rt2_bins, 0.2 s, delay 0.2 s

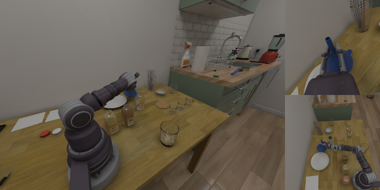R 335 375 881, 48 83 -28, 80 -54 -26, 17. Camera 47 -262 1155, 45 76 -47, 86 -51 0

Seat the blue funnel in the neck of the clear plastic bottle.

0 119 112 142 161 175 127 255
